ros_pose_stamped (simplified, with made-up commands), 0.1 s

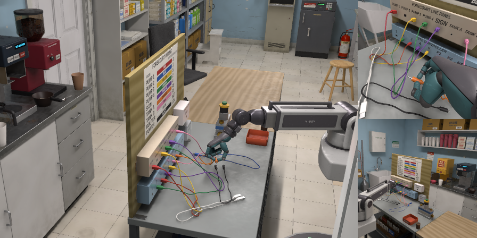R 593 313 104, -14 37 -92, 98 19 -7, 0, tips 17 37 104, 20 57 102, 7 32 71, -8 28 65, -17 31 57. Base. Camera 331 1957 1028, 24 -89 -40, -96 -27 2
pose: {position: {x: 0.5934, y: 0.3133, z: 0.1045}, orientation: {x: -0.628, y: -0.752, z: -0.100, w: 0.176}}
gripper: {position: 0.0000}
thumb: {thumb_x: 0.0170, thumb_y: 0.0373, thumb_z: 0.1045}
index: {index_x: 0.0197, index_y: 0.0566, index_z: 0.1021}
middle: {middle_x: 0.0070, middle_y: 0.0318, middle_z: 0.0709}
ring: {ring_x: -0.0077, ring_y: 0.0283, ring_z: 0.0651}
little: {little_x: -0.0169, little_y: 0.0305, little_z: 0.0572}
base: {forward: 0.0000, left: 0.0000, turn_left: 0.000}

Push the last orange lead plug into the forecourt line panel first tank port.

pose: {position: {x: 0.5973, y: 0.3130, z: 0.1068}, orientation: {x: -0.687, y: -0.697, z: -0.118, w: 0.169}}
thumb: {thumb_x: 0.0200, thumb_y: 0.0560, thumb_z: 0.0919}
index: {index_x: 0.0224, index_y: 0.0424, index_z: 0.0922}
middle: {middle_x: 0.0070, middle_y: 0.0316, middle_z: 0.0715}
ring: {ring_x: -0.0079, ring_y: 0.0281, ring_z: 0.0645}
little: {little_x: -0.0163, little_y: 0.0306, little_z: 0.0578}
base: {forward: 0.0000, left: 0.0002, turn_left: 0.000}
